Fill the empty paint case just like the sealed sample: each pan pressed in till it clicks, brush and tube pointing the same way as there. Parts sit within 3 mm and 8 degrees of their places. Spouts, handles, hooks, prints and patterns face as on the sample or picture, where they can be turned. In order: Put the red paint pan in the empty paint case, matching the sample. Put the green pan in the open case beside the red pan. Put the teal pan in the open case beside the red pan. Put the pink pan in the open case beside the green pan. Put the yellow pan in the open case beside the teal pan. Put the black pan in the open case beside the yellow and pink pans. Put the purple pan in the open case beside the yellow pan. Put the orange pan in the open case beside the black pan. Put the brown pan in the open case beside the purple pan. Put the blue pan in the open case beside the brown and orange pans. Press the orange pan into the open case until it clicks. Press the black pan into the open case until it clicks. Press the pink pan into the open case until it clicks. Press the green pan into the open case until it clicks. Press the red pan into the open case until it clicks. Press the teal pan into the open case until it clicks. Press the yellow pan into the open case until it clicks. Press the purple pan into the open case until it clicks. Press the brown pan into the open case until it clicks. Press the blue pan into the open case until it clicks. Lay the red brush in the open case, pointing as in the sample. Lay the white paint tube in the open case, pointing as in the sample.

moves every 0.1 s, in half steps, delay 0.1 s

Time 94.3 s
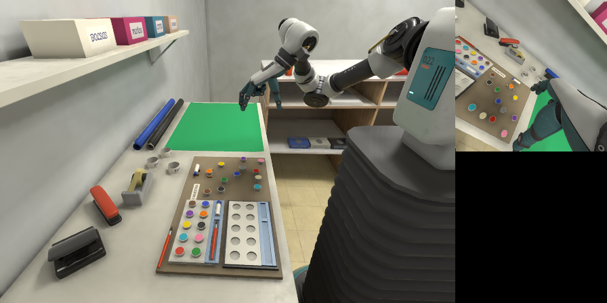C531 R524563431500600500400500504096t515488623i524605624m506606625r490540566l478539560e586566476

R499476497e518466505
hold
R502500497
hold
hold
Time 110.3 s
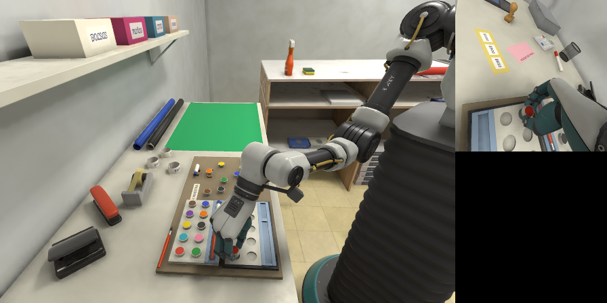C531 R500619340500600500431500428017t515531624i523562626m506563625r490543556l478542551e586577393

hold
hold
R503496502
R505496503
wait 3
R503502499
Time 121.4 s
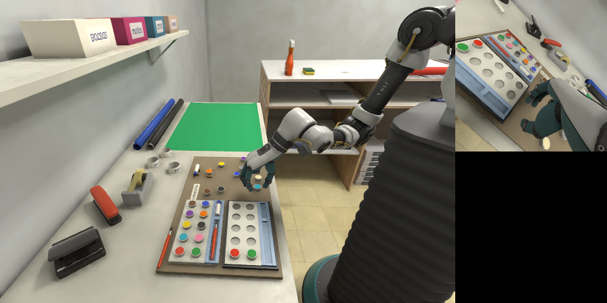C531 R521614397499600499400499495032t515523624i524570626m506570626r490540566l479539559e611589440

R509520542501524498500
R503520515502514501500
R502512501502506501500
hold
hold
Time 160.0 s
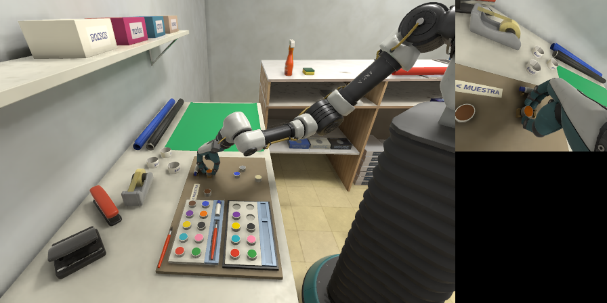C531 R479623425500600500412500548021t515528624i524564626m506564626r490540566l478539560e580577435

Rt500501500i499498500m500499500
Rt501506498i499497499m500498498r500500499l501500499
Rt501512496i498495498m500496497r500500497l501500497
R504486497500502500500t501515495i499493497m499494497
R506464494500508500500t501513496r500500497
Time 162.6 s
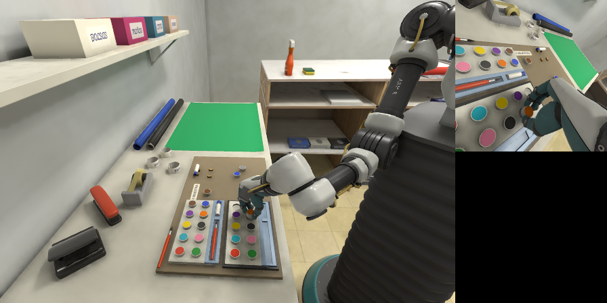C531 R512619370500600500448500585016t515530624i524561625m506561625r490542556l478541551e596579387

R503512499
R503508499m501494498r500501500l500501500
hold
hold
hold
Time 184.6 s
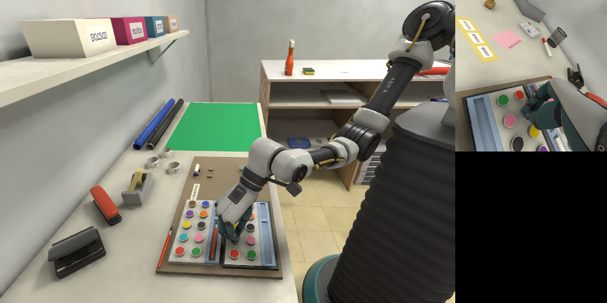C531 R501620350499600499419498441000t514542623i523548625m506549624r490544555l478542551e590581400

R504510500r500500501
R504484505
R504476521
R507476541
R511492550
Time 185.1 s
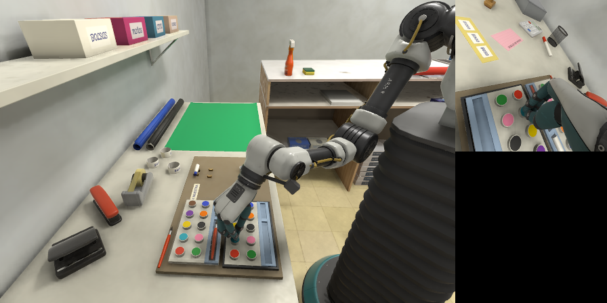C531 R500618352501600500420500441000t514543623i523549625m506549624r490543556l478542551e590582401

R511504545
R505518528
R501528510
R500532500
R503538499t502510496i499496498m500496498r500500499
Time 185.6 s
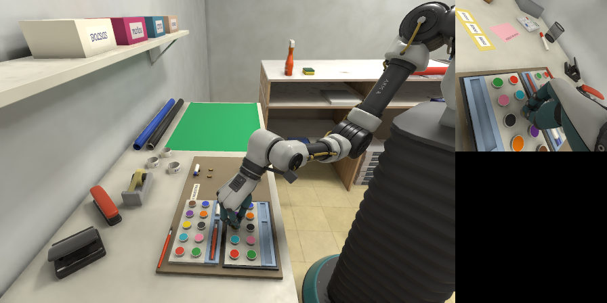C531 R502620360500600499420499441000t514542623i523548625m506548624r490544556l478542551e591584409

R502540501t502513496i499495498m500495498
hold
hold
hold
hold
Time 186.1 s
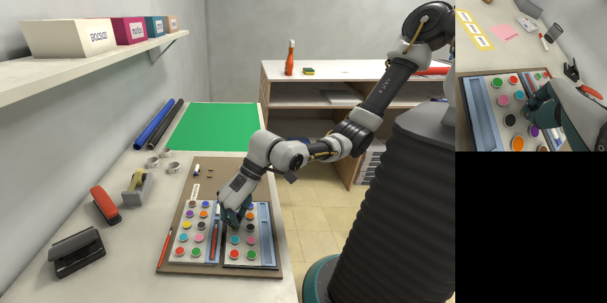C531 R502620360499600499419498441000t515542624i524548625m506548625r490543555l478542550e591583409

R503512499
R503486504
R503476520
R505476540t501510496i498495498m500496497
R511492550r500500501
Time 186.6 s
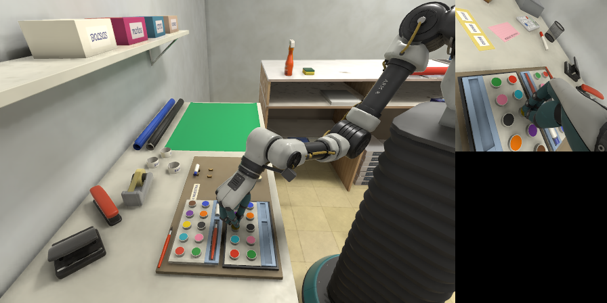C531 R501618362501600500420500441000t515543624i524549625m506549625r490543555l478542550e591584411

R510504547l501499501
R507518529t502512495i498494497m499494497
R501528510
R498532499r500500499
R501538498l500501500
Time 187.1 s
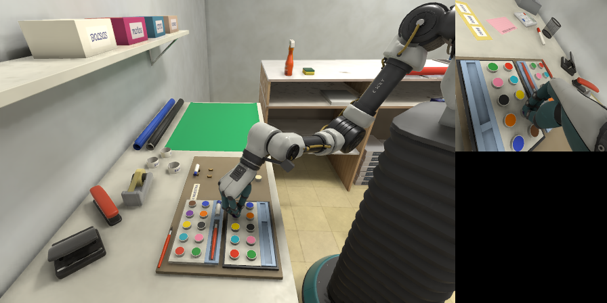C531 R502620371500600499420499441000t515542624i523549625m506548624r490543557l478541551e592585419

R502540501
hold
R500540500
hold
hold
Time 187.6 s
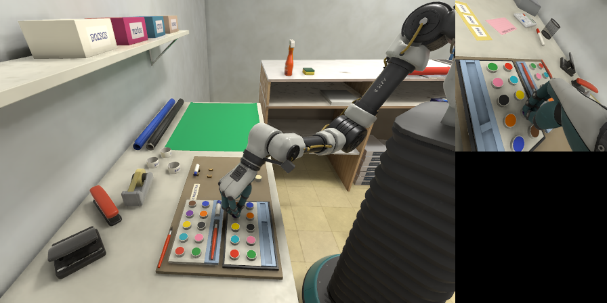C531 R502620371499600499420498441000t515542623i523549625m506548624r490543556l478542551e591585419

R503510499
R503484504
R503476523
R507476541
R511490550
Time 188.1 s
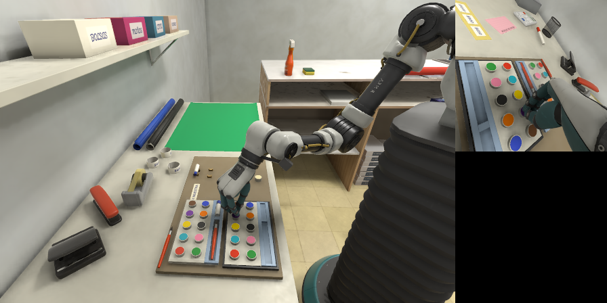C531 R502618372501600500420501441000t515543623i523549625m506548624r490543556l478542551e591585421

R509502544
R506518526
R502528508
R501534498
R501538498t501510496i499496498m499496498l500500499
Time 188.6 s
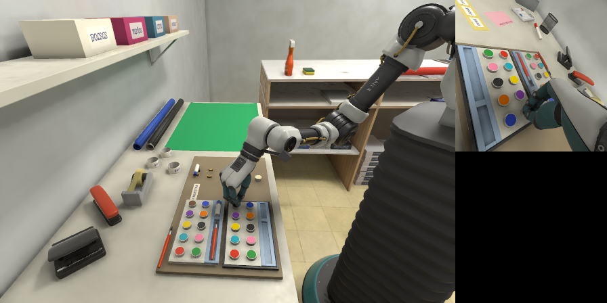C531 R503620381500600499420499441000t515543623i523549625m506548624r490543556l478542551e592585431

R502538501t502513495i499495498
R500538500
R500538500502500497500m500496498
hold
hold
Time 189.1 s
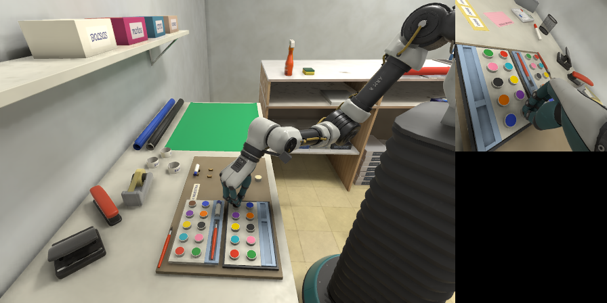C531 R503620381499600499420498440000t515542623i523548624m506548624r490543555l478542550e592584430

R503508499
R505484498l501500501
R524476498
R547476494t501512496
R560490495
R551502494
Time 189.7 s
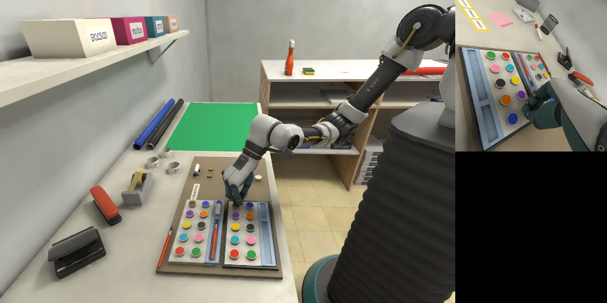C531 R506618380500600500420500440000t515543623i524549625m506548624r490543556l478542551e595585432

R531518497
R510530499
R500534500
R500536500t501509496i498496498m500496498l500500499
R500538500t501512495i498495498
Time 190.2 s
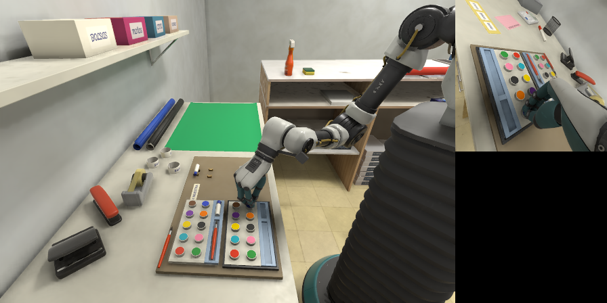C531 R514620380499600499420499440000t515543624i524549625m506548624r490543556l478542551e601587433

hold
hold
R499516502502508497500t502512496l500500501
R498494503502518497500t501507497i499499499m499499498r500499502l501499502
R483458509501530498500t501498500i501506500m500506500r500498506l501498505
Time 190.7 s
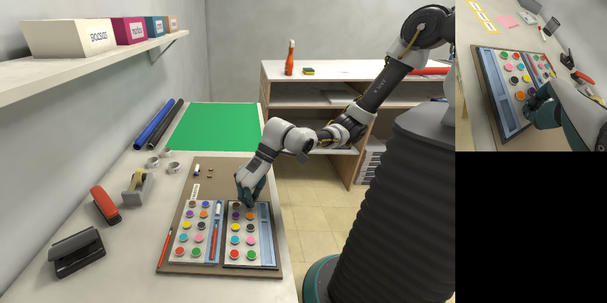C531 R514620380499600499419499441000t515543623i523549625m506548624r490543555l478542550e600587432

R464426519502538501500t500492501i500510501m500511501r500499506l501497506
R435432534501544503500t500491502r500498508l501498507
R414464546502544501500i500506500l500499504
R413488549500540500500l500500503
R422494541500532500500i500501500
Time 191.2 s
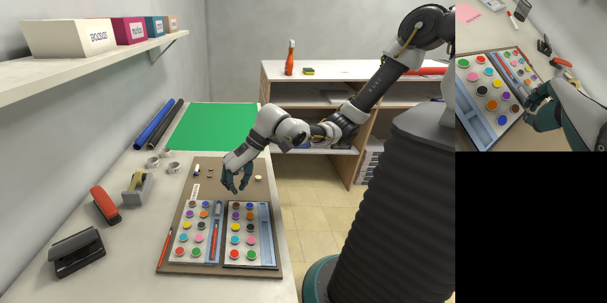C531 R502610386500600500405500470009t515535625i524559625m506559625r490540565l479539558e592585430

R444496530500524500500
R464496519502516501500
R486496508
hold
R503496499
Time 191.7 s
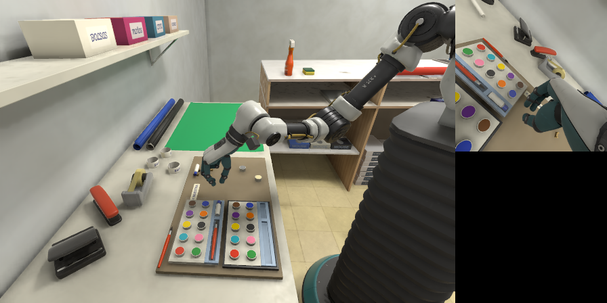C531 R488609393501600500401501488010t515534625i524560625m506560625r490540566l478539560e584580429

hold
hold
B502501499
B506504498
R502498497500502500500 B513508495
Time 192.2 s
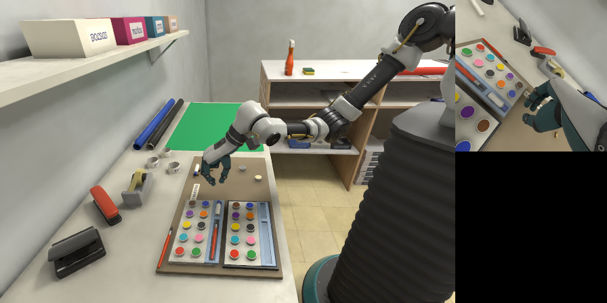C531 R488609393500600500401500488010t515534625i524560625m506560625r490540566l478539560e583580428

R501498494 B520512492
B527516489
B534520488
B539523486
B543525484
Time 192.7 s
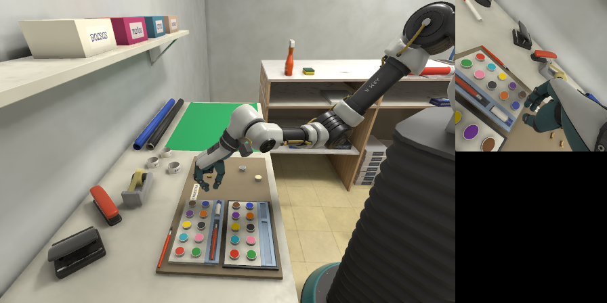C531 R483609385500600500400500492010t515534625i524560625m506560625r490540566l478539560e580580418

B547527482
B549529481
B550530481
B551530480
B550529481
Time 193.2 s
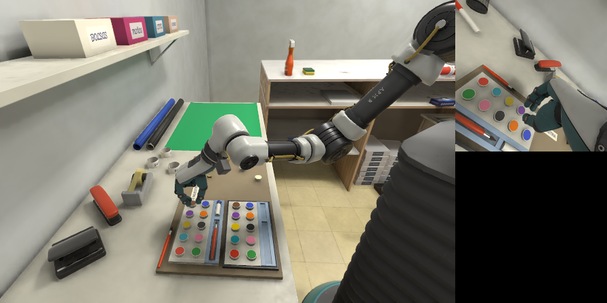C531 R471609370500600500400500499010t515534625i524560625m506560625r490540566l478539560e571580398

B549529481
B546527483
B542525484
B538522485
B533519487
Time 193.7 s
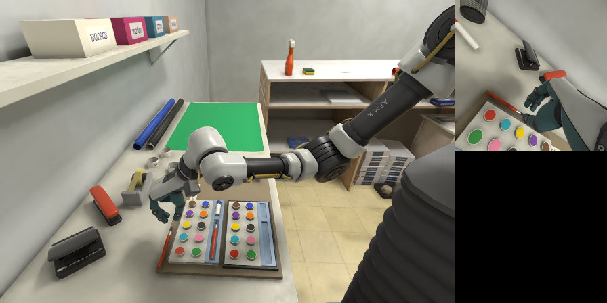C531 R459610356500600500400500505010t515534625i524560625m506560625r490540566l478539560e560580377

B527515490
B519512493
B512508495
hold
hold
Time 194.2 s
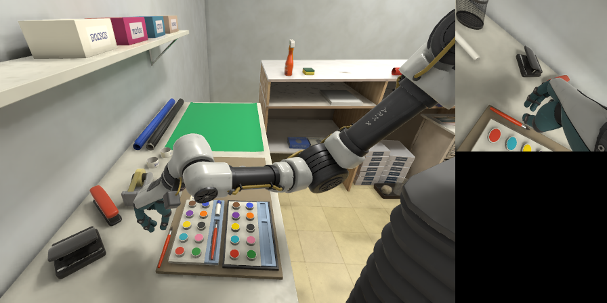C531 R453609350500600500400500508010t515534625i524560625m506560625r490540566l478539560e554580368

hold
hold
hold
hold
hold
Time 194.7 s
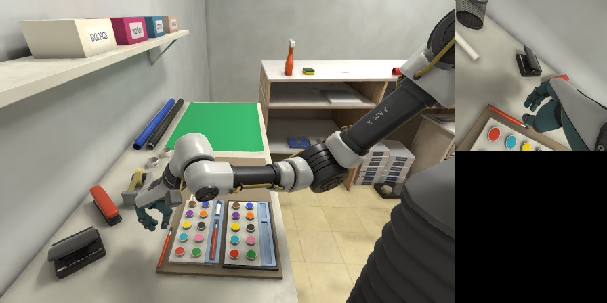C531 R454609351500600500400500508010t515534625i524560625m506560625r490540566l478539560e554580367

hold
hold
R502522501499498474500
R501550498497498448500
R500556496495496440500
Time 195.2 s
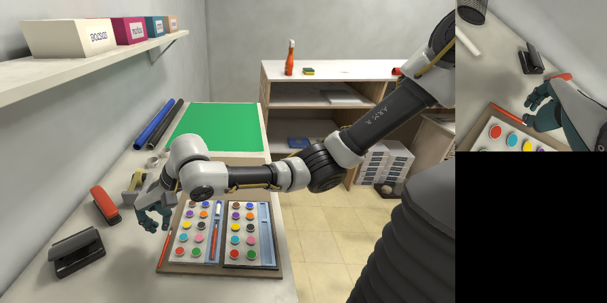C531 R454612351511599500401511508010t515534625i524560625m506560625r490540566l478539560e552579366

R503534495497498464500
hold
R505496498500500500500
hold
hold
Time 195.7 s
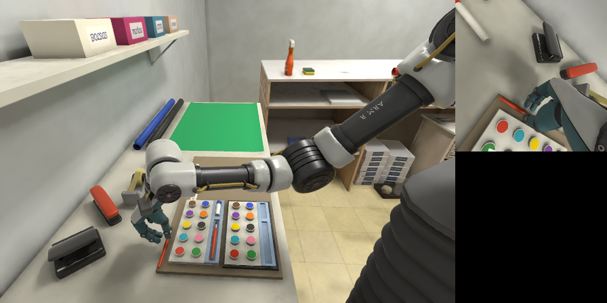C531 R455619350532595498406532506010t515534625i524560625m506560625r490540566l478539560e542573360

R503506499501500503500
R505518498501500507500
R507524499501500507500
R506518501t500504500i500497500m500498500
R504510500t500507500i500495500m500495500
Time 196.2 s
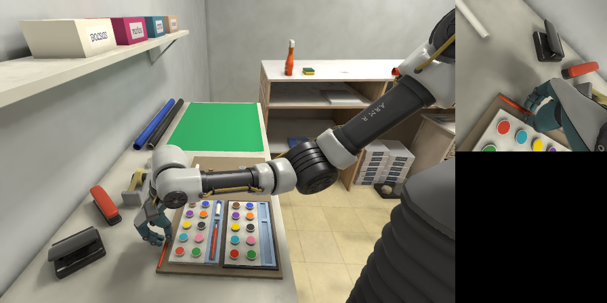C531 R455623351529596498404529506010t515535625i524559626m506559625r490540566l478539560e545575360

R503506499i500495500m500495500
Rt500501499i500494500m500495500
Rt500507498i500498499m500499499
Rt501512496i499497498m500498498r500500498l500500498
Rt501513496r500500497l501500497
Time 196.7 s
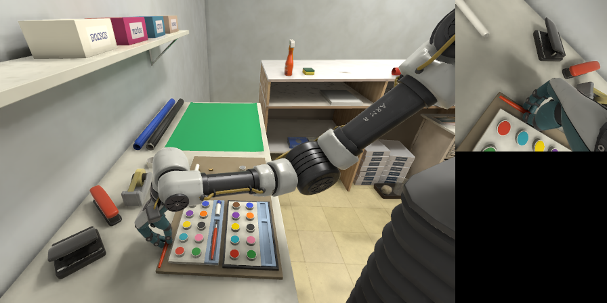C531 R455624351528596498404529506004t515536625i524555626m506555625r490540566l478539560e545575360

Rt501511497
Rr500500497l501501497
Rr500500497
Rl500500498
R498500499t501509497r500501497l500500498
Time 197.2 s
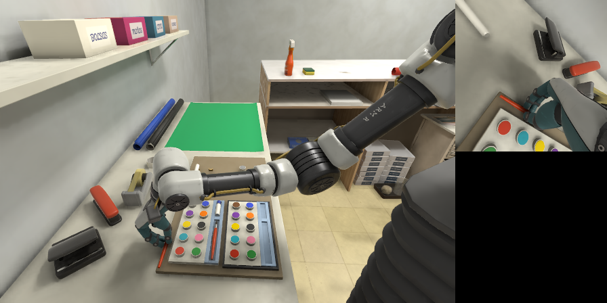C531 R456624351529596498404529506003t515538625i524556625m507556625r490540561l479540555e545575360

R496498500i500497499l500501498
Rt501508498l500501499
R498500499t501505499i500499500m500499500r500501500
Rt500499500i499500500m500501500r500500501l500499501
R504504497t500497500i500502500m500502500r500499501
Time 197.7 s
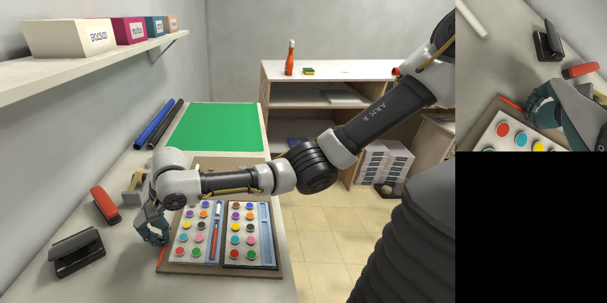C531 R454623351529596498404529506001t515539625i524555625m507555625r490541559l479540553e544575360

R505508498t500495500i500504500m500505500
R508508498t500496500m500503500
Ri500502500
hold
hold
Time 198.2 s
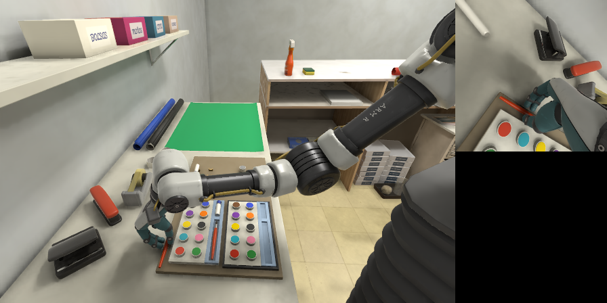C531 R455625350529596498404529506012t514532625i524559625m507559625r490540560l478539554e544575360

Rt501502500
hold
hold
Rt501503499
hold
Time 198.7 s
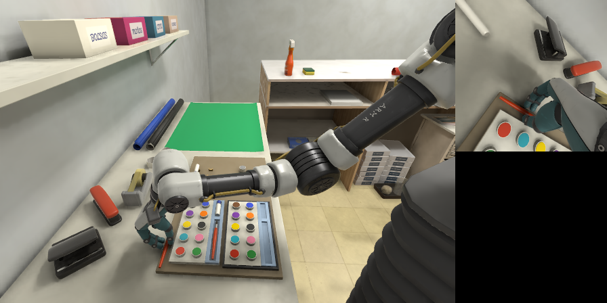C531 R455625350529596498404529506012t514532625i524558625m507559625r490540560l478539554e544575360

R498496499t501503499
R493494501t501503499
R491492500
R493494501t501503500
hold
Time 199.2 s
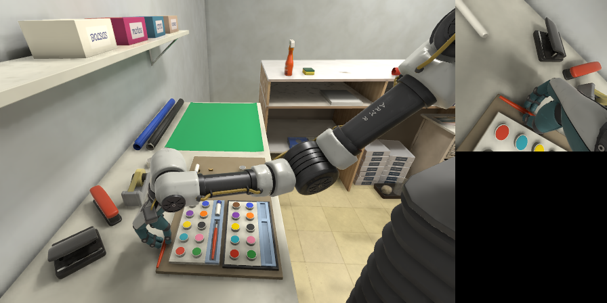C531 R454624351529596498404529506010t515534624i524558625m507559625r490540560l478539554e543575359

hold
hold
R505498498
R508498498
R508500498
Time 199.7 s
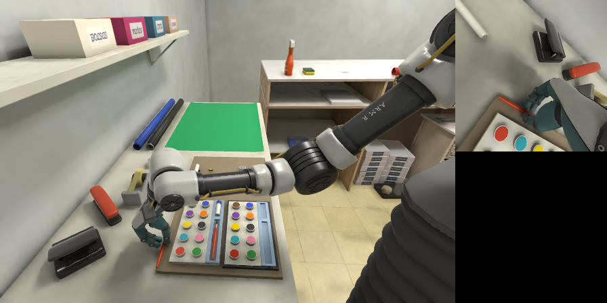C531 R454624351529596498404529506010t515534625i524558625m507559625r490540560l478539554e543574359

R505500498t500501500
R504502500
Rt500503499i500496500m500496500r500500506l500500505
R503500499t500502499
Ri500496500
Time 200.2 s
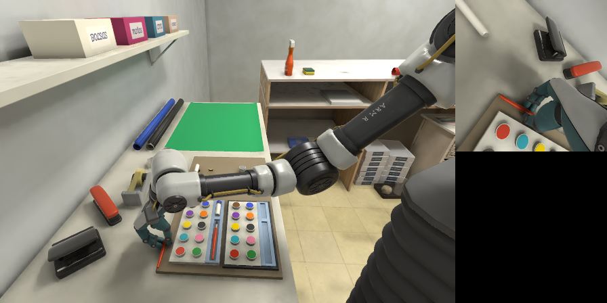C531 R455625351529596498404529506008t515534625i524557625m507557625r491540563l478539557e544575359

Rt500504499i499500500m500501500
Rt501509497i499499499m500499499r500501499l501500499
Rr500500497l501500497
Rt501508498
Rt500506499i500497499r500500497
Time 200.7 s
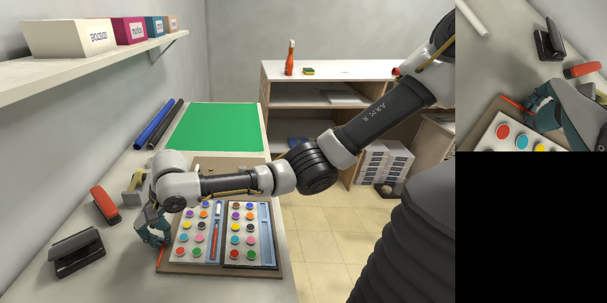C531 R454625351529596498404529506006t515536624i523557625m507557625r491540564l479539557e544575359

Rr500500497l500500498
hold
hold
R505474498m499498499r499501498l500501499
R514450499
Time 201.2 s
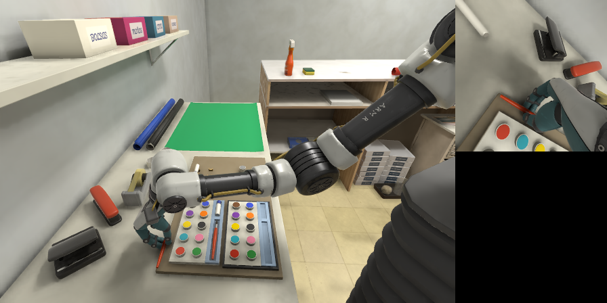C531 R455625351529596498404529506006t515535625i524556625m507557625r491540560l479540555e544575359

R546440500
R584450501499500502500
R615466503501500503500
R634480502500500504500
R646494502501502507500
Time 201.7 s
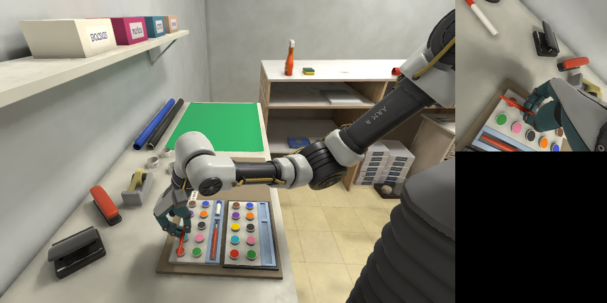C531 R471614351527596499404527506006t515536625i524557625m506557625r490541559l478541554e554580369

R648498503500502509500
R646498502501500514500
R644498501501500519500
R636502499501500523500
R620504499501500523500
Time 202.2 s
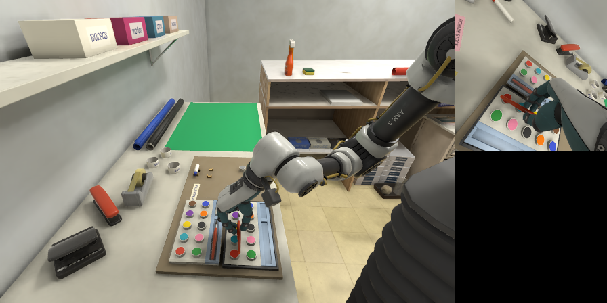C531 R506614352514599499401514507006t515536625i524557625m506557625r490541559l478541554e588584386

R586510498502500522500
R551518499503500515500
R520518497502500508500
R504510497501500503500
hold
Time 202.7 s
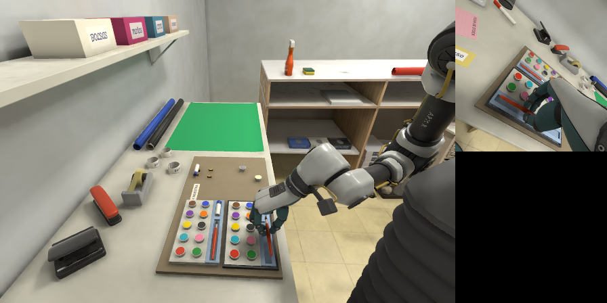C531 R521617352500600500400500507006t515536625i524557625m506557625r490541559l478541554e618583382

hold
hold
hold
hold
R497500496
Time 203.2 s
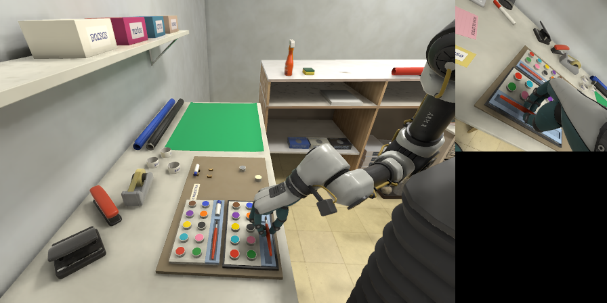C531 R521617352500600500400500507006t515536625i524557625m506557625r490541559l478541554e618583383

R496500495
hold
hold
hold
R500510496500502504500
R503520495501504510500t501504499r500501500
